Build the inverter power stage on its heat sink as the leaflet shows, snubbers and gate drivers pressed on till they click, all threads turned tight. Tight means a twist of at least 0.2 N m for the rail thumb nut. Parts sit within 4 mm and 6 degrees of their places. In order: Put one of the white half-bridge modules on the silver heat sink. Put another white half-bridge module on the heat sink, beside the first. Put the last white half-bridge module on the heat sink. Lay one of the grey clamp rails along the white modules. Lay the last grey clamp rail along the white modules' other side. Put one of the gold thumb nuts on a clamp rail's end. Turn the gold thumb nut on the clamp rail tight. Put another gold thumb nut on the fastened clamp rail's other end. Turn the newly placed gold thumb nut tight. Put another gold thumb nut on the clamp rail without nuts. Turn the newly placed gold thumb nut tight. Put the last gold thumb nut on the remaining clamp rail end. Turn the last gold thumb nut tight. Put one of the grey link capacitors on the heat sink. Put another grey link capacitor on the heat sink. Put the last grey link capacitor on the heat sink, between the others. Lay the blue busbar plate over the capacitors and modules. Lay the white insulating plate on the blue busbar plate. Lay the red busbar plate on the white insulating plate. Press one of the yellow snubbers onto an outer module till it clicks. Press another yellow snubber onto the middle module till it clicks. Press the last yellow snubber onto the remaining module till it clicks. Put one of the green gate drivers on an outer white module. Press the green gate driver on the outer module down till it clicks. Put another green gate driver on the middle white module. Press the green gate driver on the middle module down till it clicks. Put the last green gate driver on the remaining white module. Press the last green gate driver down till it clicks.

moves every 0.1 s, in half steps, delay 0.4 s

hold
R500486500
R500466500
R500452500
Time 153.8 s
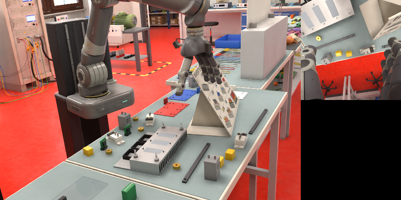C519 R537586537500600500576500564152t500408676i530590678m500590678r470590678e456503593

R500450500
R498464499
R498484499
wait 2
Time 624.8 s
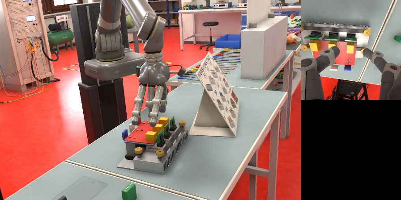C519 R499594510500600500462500407062t500457676i530624657m500542678r470625657e466488597

hold
R500502500
hold
hold
hold
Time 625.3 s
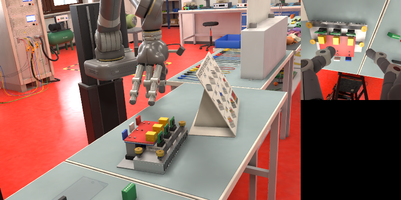C519 R499582510500600500462500407070t500452676i530624657m500546678r470625657e466486599

hold
hold
hold
hold
hold
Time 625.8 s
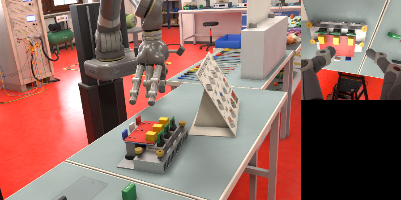C519 R499582510500600500462500407070t500452676i530624657m500546678r470625657e466486599

hold
hold
hold
hold
hold
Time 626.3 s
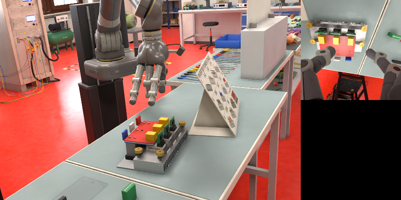C519 R499582510500600500462500407070t500452676i530624657m500546678r470625657e466486599

done
